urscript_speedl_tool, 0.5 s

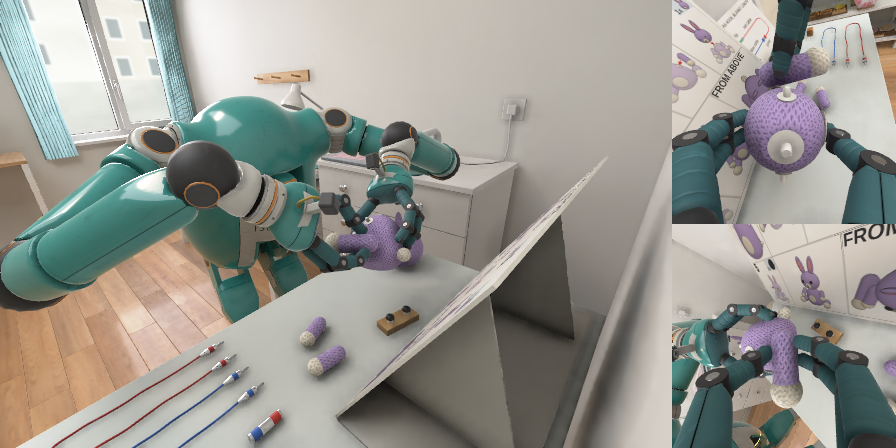R 21 220 429, 71 58 40, -16 69 -71, 22, tips 0 -20 145, 12 18 146, -12 21 146. L 62 248 485, -26 57 -78, -80 33 51, 75, tips 0 48 145, 12 -44 147, -12 -46 146. Base. Camera 380, -2 40 91, 100 5 0

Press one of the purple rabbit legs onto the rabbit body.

speedl(in_tool([0.003, 0.002, -0.006, 0.00, 0.00, 0.00]), a=5) # right
rq_move(201) # right
set_thumb([0.000, -0.037, 0.012]) # right
set_index([0.000, 0.032, 0.009]) # right
set_middle([0.000, 0.035, 0.010]) # right
speedl(in_tool([0.000, 0.000, 0.000, 0.00, 0.00, 0.00]), a=5) # left
rq_move(132) # left
set_thumb([0.000, 0.000, 0.000]) # left
set_index([0.000, 0.000, 0.000]) # left
set_middle([0.000, 0.000, 0.000]) # left
set_base([0.000, 0.000, 0.000])
